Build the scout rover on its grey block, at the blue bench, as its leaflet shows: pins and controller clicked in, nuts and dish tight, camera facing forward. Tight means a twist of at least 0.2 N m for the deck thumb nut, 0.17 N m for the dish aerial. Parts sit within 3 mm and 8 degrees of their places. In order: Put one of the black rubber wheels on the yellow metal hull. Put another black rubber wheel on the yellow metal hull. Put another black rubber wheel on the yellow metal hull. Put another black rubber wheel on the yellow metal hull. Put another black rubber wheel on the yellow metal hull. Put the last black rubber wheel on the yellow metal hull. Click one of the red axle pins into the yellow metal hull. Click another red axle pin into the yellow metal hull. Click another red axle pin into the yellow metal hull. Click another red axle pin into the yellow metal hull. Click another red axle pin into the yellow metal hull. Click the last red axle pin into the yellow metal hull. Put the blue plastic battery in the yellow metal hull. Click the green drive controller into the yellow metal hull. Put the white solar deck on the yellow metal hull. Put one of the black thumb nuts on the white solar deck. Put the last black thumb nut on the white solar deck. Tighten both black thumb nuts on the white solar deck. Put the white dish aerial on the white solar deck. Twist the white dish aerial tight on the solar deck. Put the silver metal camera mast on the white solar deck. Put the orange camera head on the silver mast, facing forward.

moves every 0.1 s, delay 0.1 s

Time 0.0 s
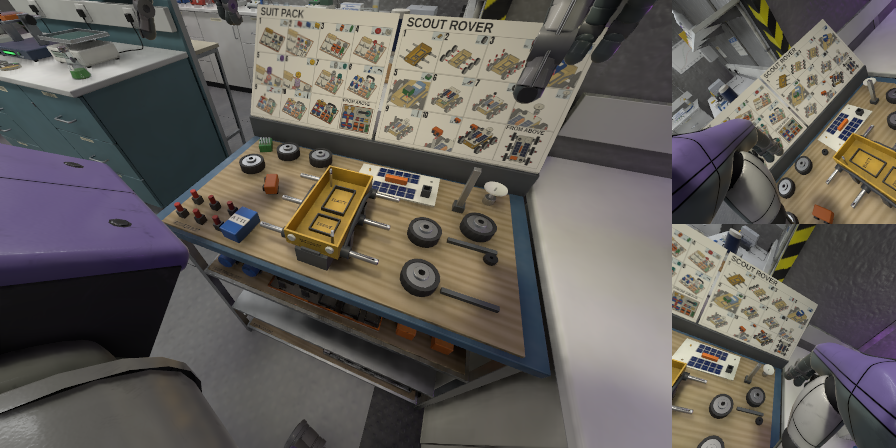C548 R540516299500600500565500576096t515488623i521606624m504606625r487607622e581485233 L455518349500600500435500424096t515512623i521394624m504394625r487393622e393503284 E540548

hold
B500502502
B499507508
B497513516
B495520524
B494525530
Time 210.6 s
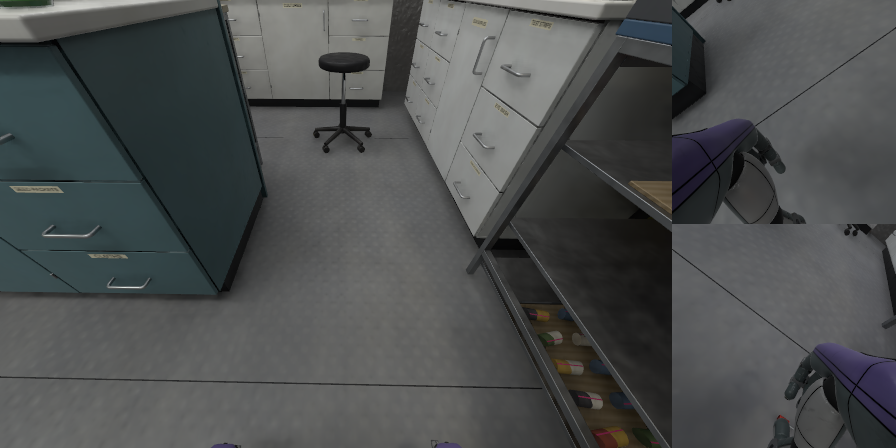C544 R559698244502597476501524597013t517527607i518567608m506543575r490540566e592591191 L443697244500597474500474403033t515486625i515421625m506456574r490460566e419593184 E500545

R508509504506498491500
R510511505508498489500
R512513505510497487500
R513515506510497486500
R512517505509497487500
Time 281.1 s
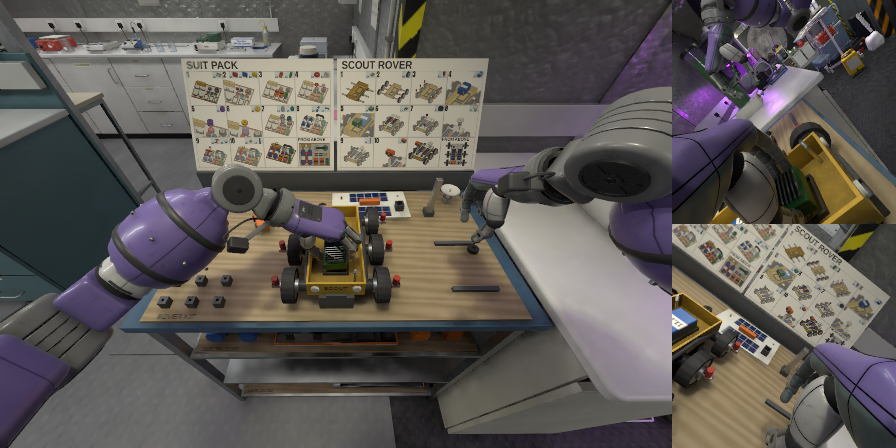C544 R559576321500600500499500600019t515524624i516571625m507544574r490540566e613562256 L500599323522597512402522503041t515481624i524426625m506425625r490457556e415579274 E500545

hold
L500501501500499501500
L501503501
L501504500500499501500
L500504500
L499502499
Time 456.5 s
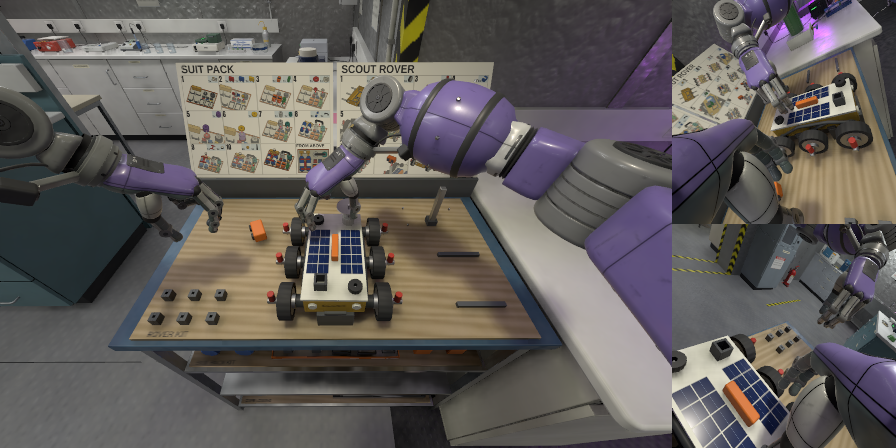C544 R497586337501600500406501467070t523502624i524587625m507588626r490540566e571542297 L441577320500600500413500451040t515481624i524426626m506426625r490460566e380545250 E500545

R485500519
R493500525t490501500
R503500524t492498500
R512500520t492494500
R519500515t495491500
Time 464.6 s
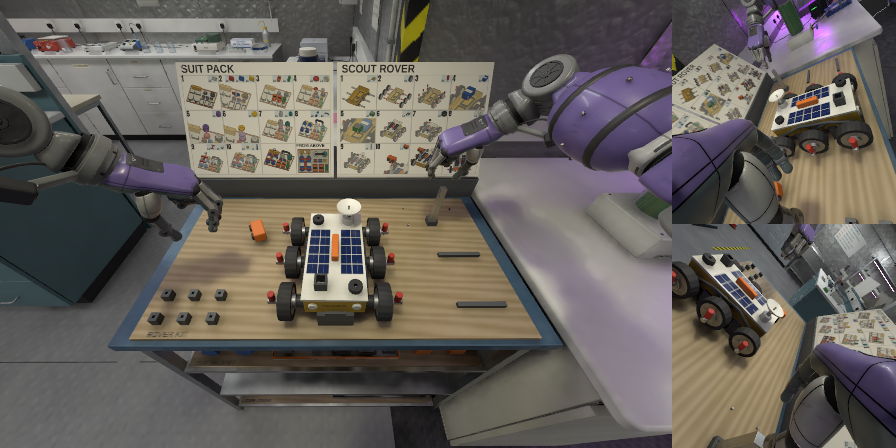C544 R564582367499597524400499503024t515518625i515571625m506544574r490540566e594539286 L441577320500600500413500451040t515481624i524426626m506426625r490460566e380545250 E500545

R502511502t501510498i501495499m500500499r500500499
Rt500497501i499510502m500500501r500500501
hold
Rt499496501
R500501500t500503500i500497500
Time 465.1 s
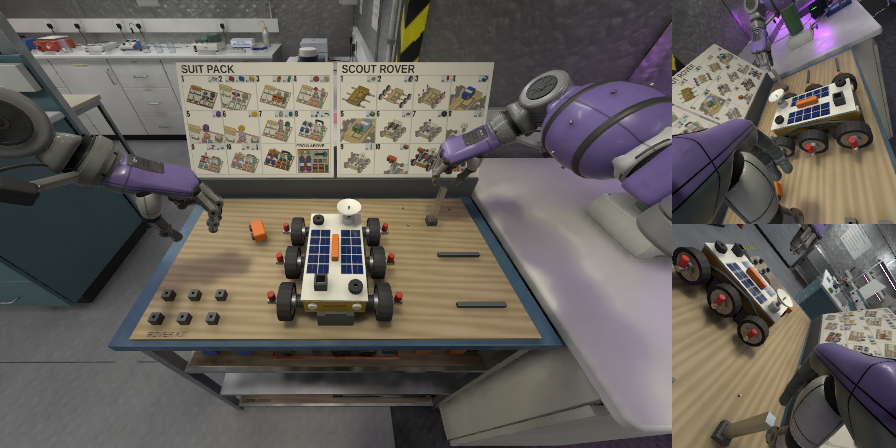C544 R567587368500597526400500501017t515524624i515569625m506544574r490540566e592541287 L441577320500600500413500451040t515481624i524426626m506426625r490460566e380545250 E500545

R501507500t500507500i500495500
R502513501500499500500i500494500
R501516501t500505500i500495500
R500514500t500504500i500494500
R500508500t499504500i500494500
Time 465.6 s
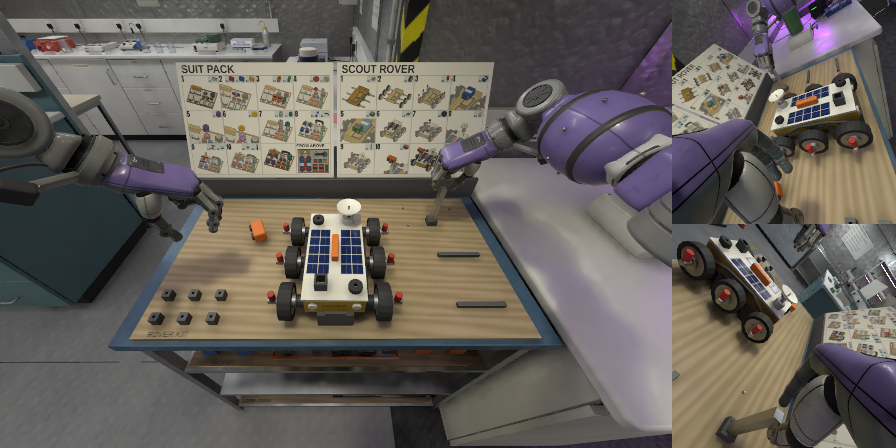C544 R567591368500597526400500500010t515530625i515565626m506544574r490540566e591543287 L441577320500600500413500451040t515481624i524426626m506426625r490460566e380545250 E500545

R500503500t499505500i500494500
Rt500505500i501494500
Rt501503499i501496499
R500500500t501508497i501491496m500500499r500500499
Rt502515495i503485494m500500497r500500497
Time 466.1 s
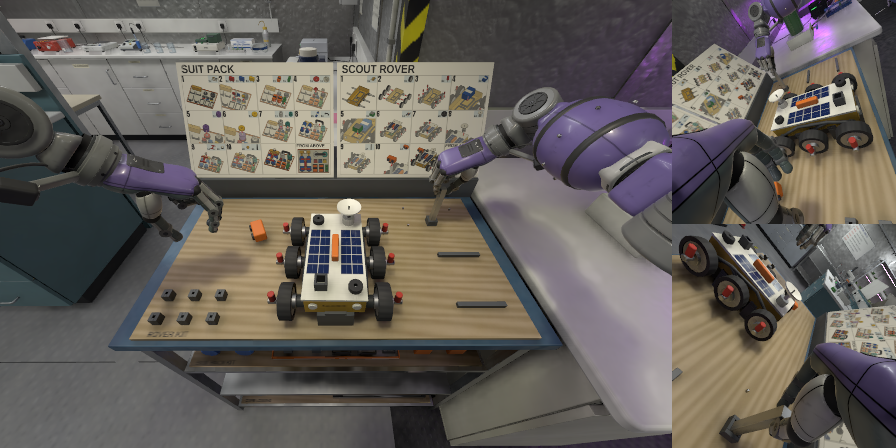C544 R567593368500597526400500500003t515533625i516559626m506544574r490540566e591544287 L441577320500600500413500451040t515481624i524426626m506426625r490460566e380545250 E500545

Rt502517494i503484494
Rm500500497r500500497
Rm500500497r500500497
Rm500500497
Rm500500497r500500497
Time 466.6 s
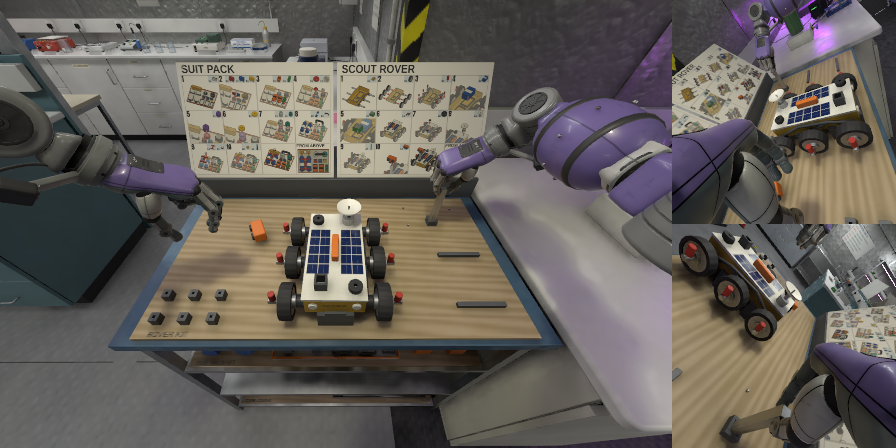C544 R567593368500597526400500500001t515534624i517558626m506544570r490540562e591544287 L441577320500600500413500451040t515481624i524426626m506426625r490460566e380545250 E500545

hold
R500499500m500500497r500501497
R500493500
R500487500
R500483500m500500497r500501498
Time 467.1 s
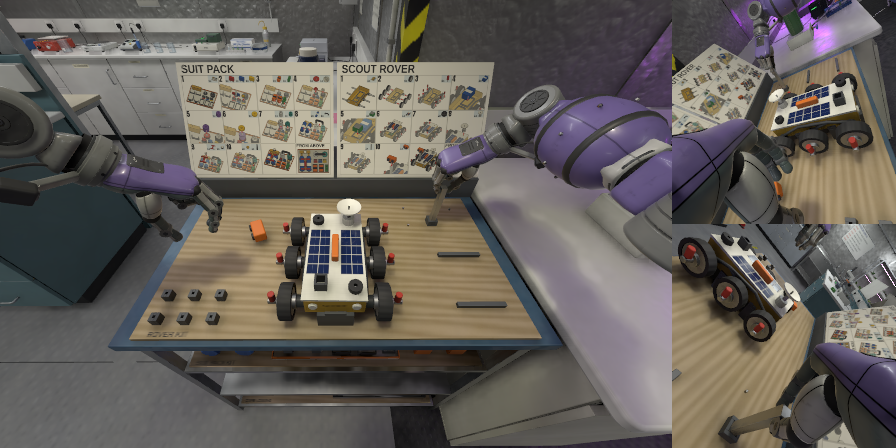C544 R567591368500597526400500500001t515535624i517558626m506544566r490541558e591544287 L441577320500600500413500451040t515481624i524426626m506426625r490460566e380545250 E500545

R499483499
R494484495500500501500
R488485489
R480484482499500501500e519493486
R472482475498501502500
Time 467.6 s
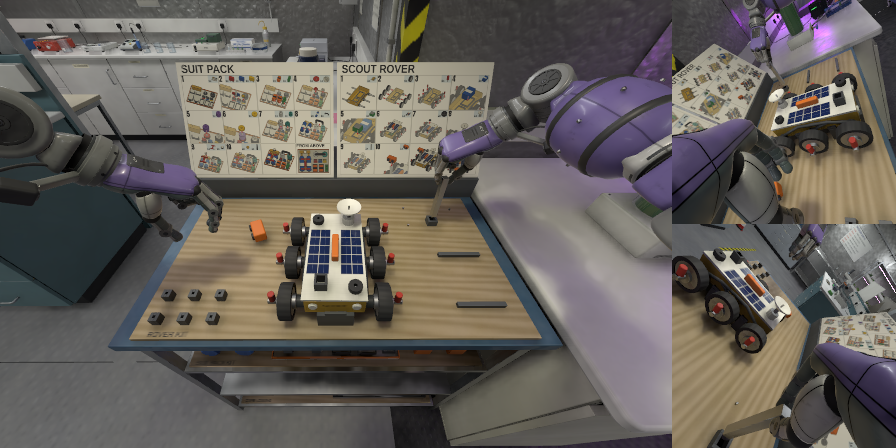C544 R564584366499597526400499500001t515535624i517558626m507544563r490542556e595541285 L441577320500600500413500451040t515481624i524426626m506426625r490460566e380545250 E500545

R465480470497501503500
R462480467497500503500
R460481466497500503500
R460482465497501503500t503515495m500501500r500501500
R460483466497501503500
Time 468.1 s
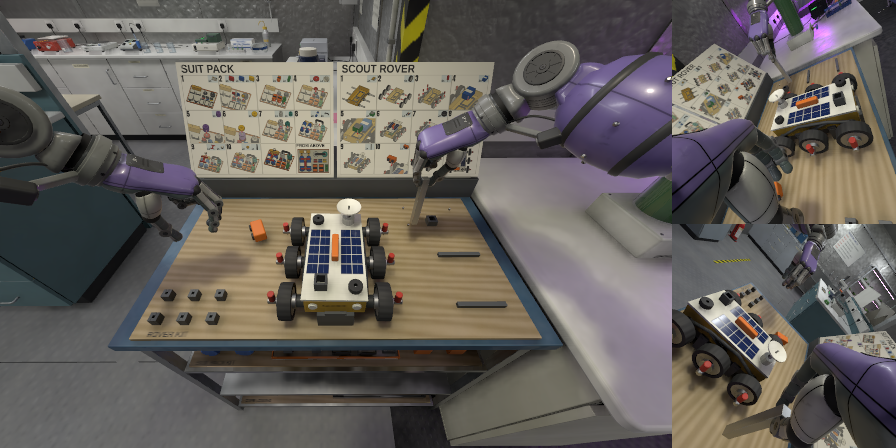C544 R544573349496598521400495502001t515535624i517558626m507544563r490542556e603538278 L441577320500600500413500451040t515481624i524426626m506426625r490460566e380545250 E500545

R459483465497500503500e504492496
R460485465497500503500e501491499
R459485465497500503500e499492501
R460486466497500503500e495493505
R459486465497500503500e493493507
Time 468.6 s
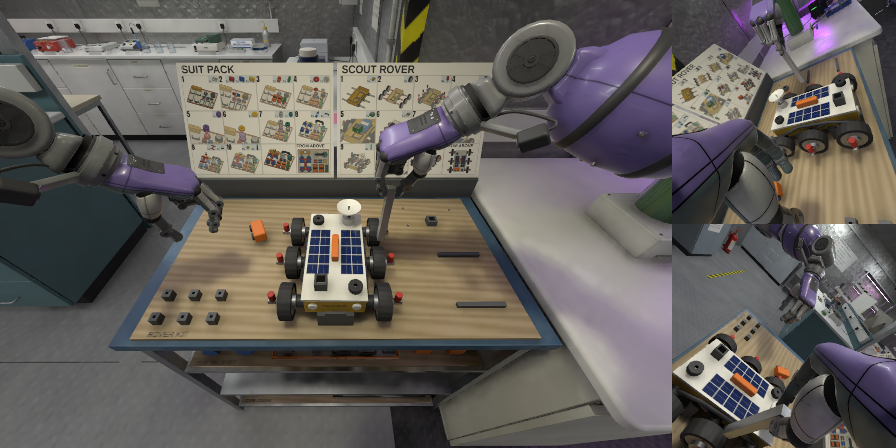C544 R522565330492598517400491503002t516535624i517558626m507545563r490543556e605534277 L441577320500600500413500451040t515481624i524426626m506426625r490460566e380545250 E500545

R459489464497501503500e492493508
R461491466497501503500e490492509
R464495469497500503500
R470499474498500503500
R481509483
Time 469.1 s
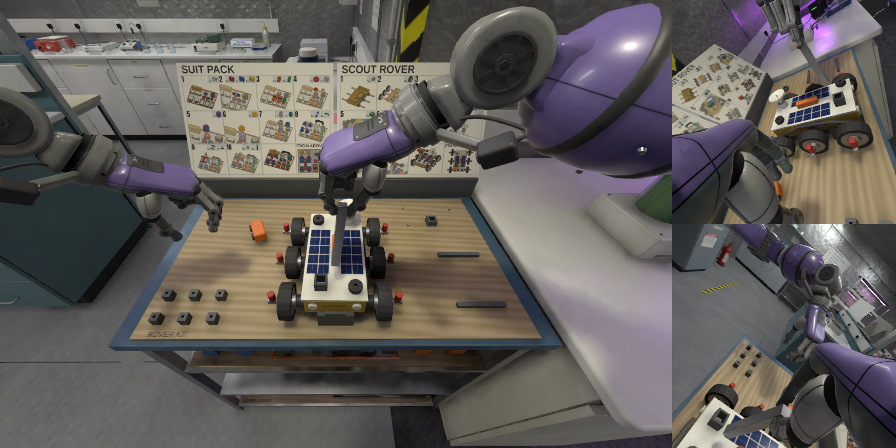C544 R502560313488598512401487505002t516535624i517558626m507545563r490543556e600530281 L441577320500600500413500451040t515481624i524426626m506426625r490460566e380545250 E500545

R490513491499500501500
R497510497
hold
R500500500
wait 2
R500502501501502502500
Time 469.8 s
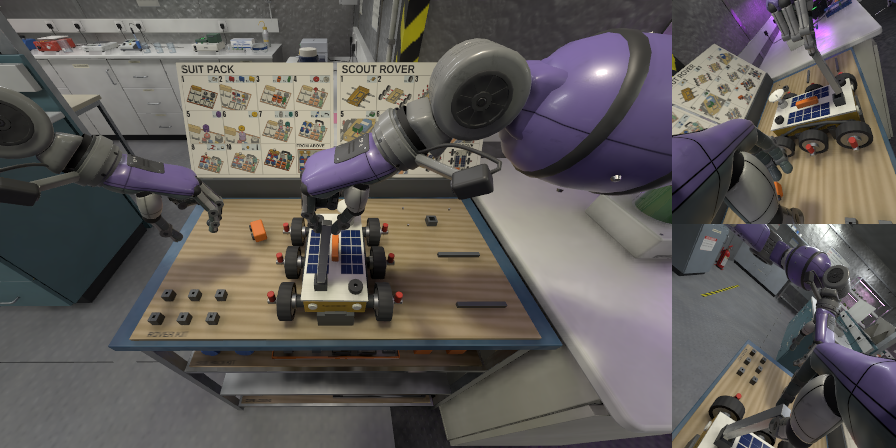C544 R498564309486598511401486505002t516535624i517558626m507545563r490543556e598532283 L441577320500600500413500451040t515481624i524426626m506426625r490460566e380545250 E500545

R500503501501504503500
R501504501501503502500
R501503500
R501502501t504515495
R502501503
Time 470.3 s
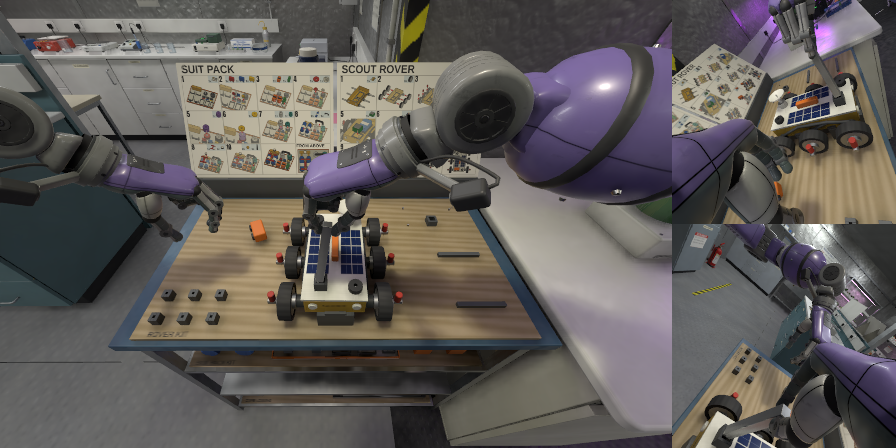C544 R498565309484598513402483508002t516535624i517558626m507545563r490543556e599533282 L441577320500600500413500451040t515481624i524426626m506426625r490460566e380545250 E500545

R503500504
R503500503
R501500500501500498500
R498500498503500497500
R496499497504500497500
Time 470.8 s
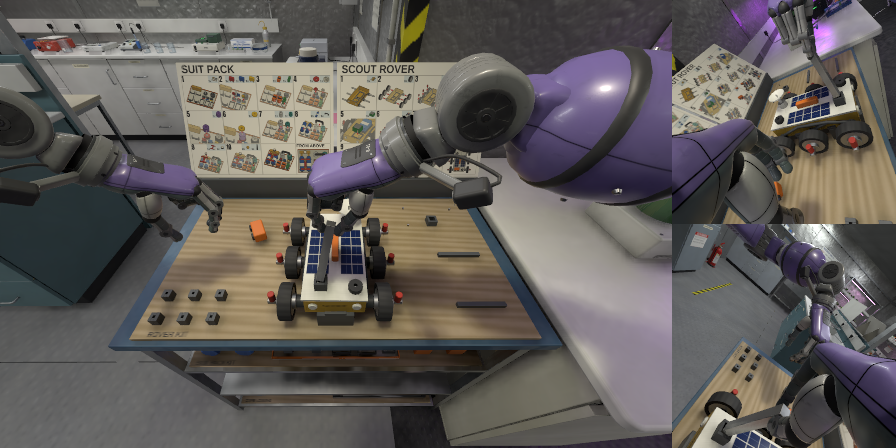C544 R499566310485598514402484508002t518534624i517558626m507545563r490543556e600533282 L441577320500600500413500451040t515481624i524426626m506426625r490460566e380545250 E500545

R496500496503500497500t501516495
R497500496503500497500
R497500497503500497500
R496500496503500496500e495491504
R496500496503500496500e495491504
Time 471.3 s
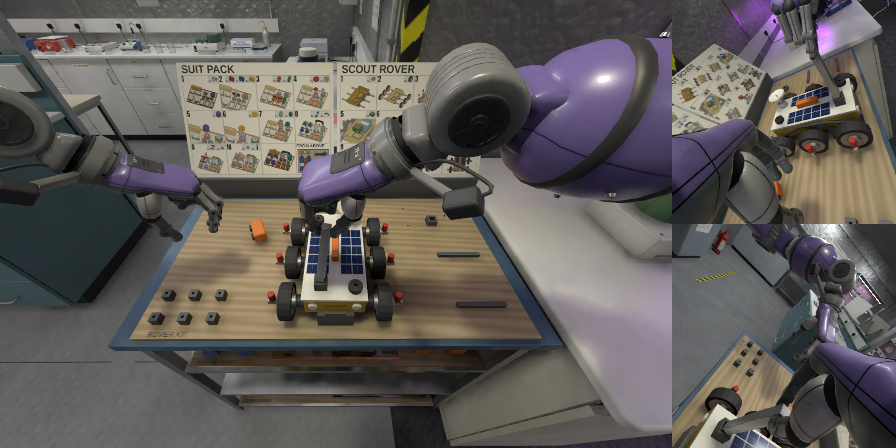C544 R497566309490598520401489507002t518535624i517558626m507545563r490543556e598531283 L441577320500600500413500451040t515481624i524426626m506426625r490460566e380545250 E500545

R496500496503499497500e496493503
R496500496503499497500e496494503
R496500496503500497500e494495504
R496501496503500497500
R497503497
